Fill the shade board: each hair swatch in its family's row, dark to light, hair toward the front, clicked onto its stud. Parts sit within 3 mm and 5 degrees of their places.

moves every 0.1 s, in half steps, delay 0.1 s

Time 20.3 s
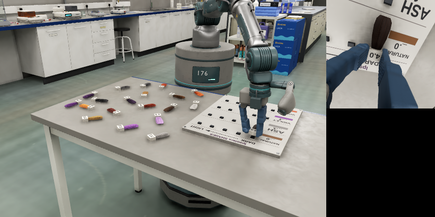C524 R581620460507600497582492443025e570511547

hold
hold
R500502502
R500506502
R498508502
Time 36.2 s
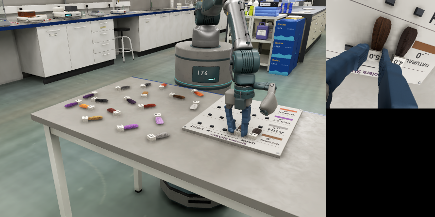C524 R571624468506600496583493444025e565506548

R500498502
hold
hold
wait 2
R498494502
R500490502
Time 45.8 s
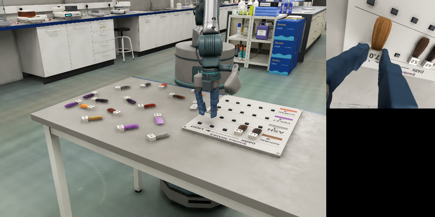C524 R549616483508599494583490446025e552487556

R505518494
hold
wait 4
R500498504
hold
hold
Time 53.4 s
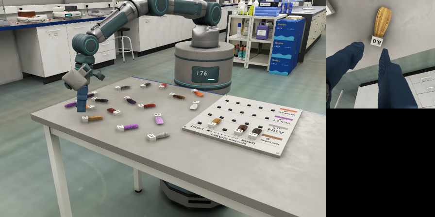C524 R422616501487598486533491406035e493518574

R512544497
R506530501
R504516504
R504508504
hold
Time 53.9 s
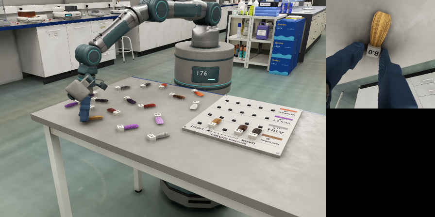C524 R424626501487598486533491406035e493524573

hold
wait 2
R504496502
R506494503
hold
hold
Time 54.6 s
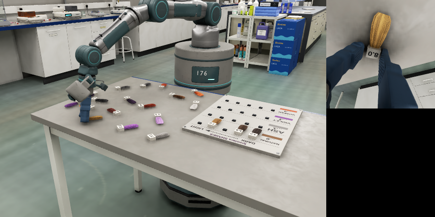C524 R424626501487598486533491406035e493523573

hold
R504496502500500500465
hold
hold
hold
hold
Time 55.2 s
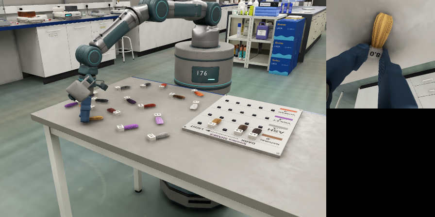C524 R424626501487598486533491406025e493523573

hold
R504478502
R508458503
R526446501500498500500
R549448498500494500500
R575456495500488500500
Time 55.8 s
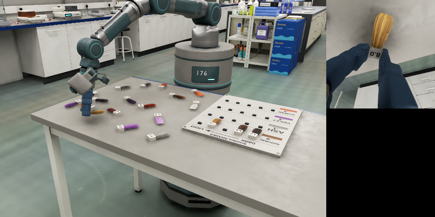C524 R429617500487598485535491407025e496510573

R593468493500484500500
R604480490500484498500
R604488490500484498500
R602494490500484498500
R604496492500484498500
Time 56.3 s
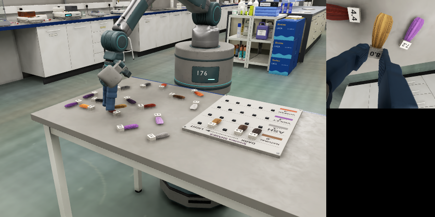C524 R456612497489598483548490413025e508492571

R604496490500484498500
R604496490500484498500
R604496490500484498500
R604496490498484498500
R604496490498484498500
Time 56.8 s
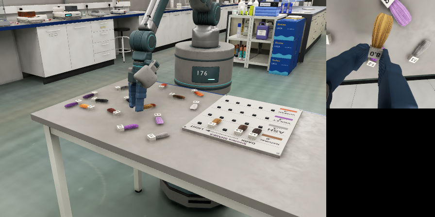C524 R484612494493598481561490421025e521483568

R604496492500484498500
R604496492500482498500
R602498490500482498500
R602498490500484498500
R604496490500484498500
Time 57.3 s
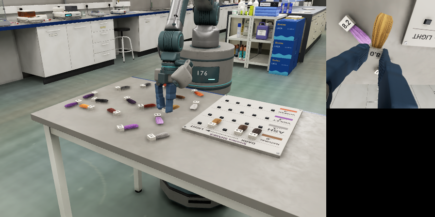C524 R512612491497598481573489432025e535478565

R604496492498484500500
R602498492498484500500
R587506492500486498500
R569516494500490498500
R543526497500494498500
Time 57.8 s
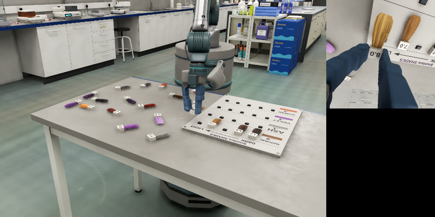C524 R536614488499598480581489442025e548477563

R522528501500496498500
R508518501
R502504502
hold
hold
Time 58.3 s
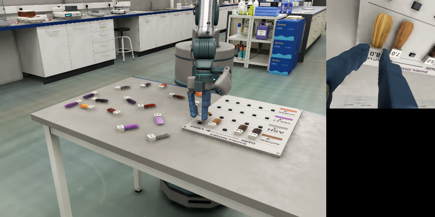C524 R539618488500598480582488444025e549480561

hold
hold
R500498502
R498498502
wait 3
R502500500
R500506500500500502500
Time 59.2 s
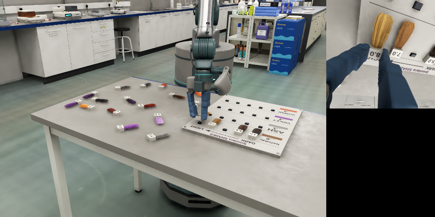C524 R538618488500598480582488444025e548481560

R500508502
R500508502500500502500
R500508502
R500508502
R502508502
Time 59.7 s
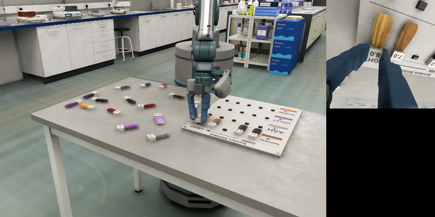C524 R538621488499598480582489444025e549483559

R502508502
R500510502
R500510502
R500516502
R500520502
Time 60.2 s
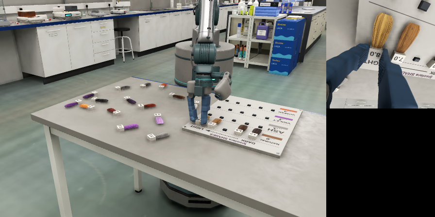C524 R538623488499598480582490444025e549484558

R500498500
hold
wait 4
R500494500
R500492500
hold
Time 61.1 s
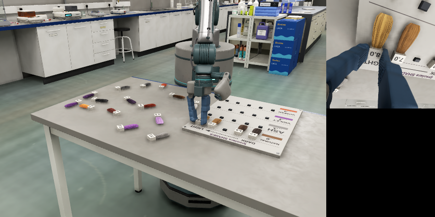C524 R538623488499598481582489443025e548484559

hold
R500492500498500502510
R502494500
hold
hold
hold
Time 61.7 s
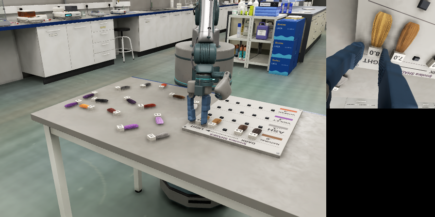C524 R539622488499598480582489444035e549483559

hold
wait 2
R500476504
R495454506
R478448514500506498500
R459456527502512498500
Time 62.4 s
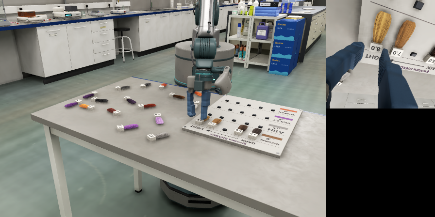C524 R537615489499598480581489442035e548478562

R433472541504520498500
R413490552504526498500
R405500557502528498500
R405498557502528498500
R405496556502528498500
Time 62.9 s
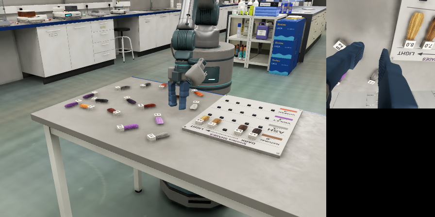C524 R514612502497598483565489425035e536473569

R407498556504526498500
R407498556504526498500
R405498557502528498500
R407498558502528498500
R407496558502528498500
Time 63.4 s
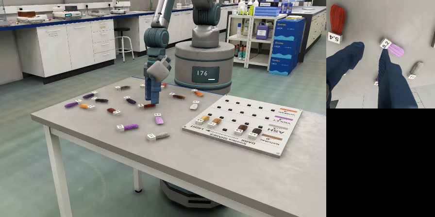C524 R488612517496599486543489410035e521472577

R407496558502528498500
R407498556502526498500
R409498556502526498500
R407496558502528498500
R407496558502528496500
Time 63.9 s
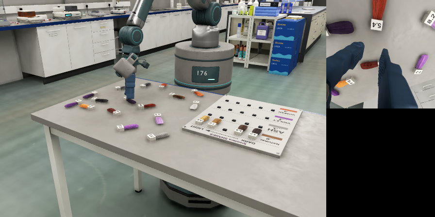C524 R459612534496599489515490402035e506475585

R407496556500528498500
R409498556500528498500
R409496558502528498500
R407496558502526498500
R409496554500526498500
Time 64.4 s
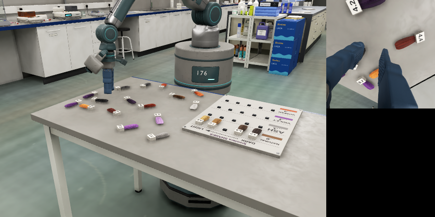C524 R436612548497600491492491401035e493481594

R422498547500524498500
R437500541500520498500
R454510529500514500500
R469518521500510502500
R487516511
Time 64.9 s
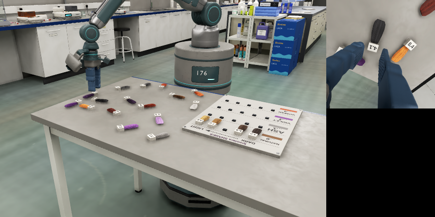C524 R420615557498600491475491404035e484488600

hold
hold
hold
R502496502
hold
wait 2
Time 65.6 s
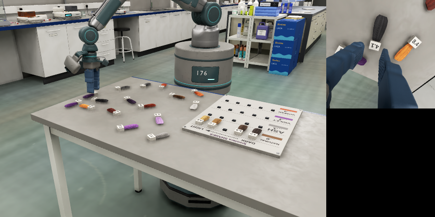C524 R419615557497600491474491404035e484489600

R506522499498502500500
R511548495498504498500
R509548495
R502530498
R502516502
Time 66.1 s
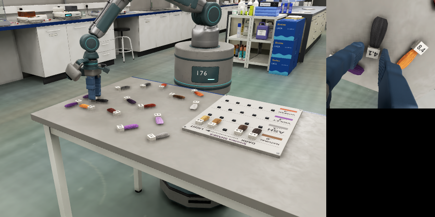C524 R420625556498600491473491404035e482495598

R504508504
R502500502
hold
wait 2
R502496502500500500465
hold
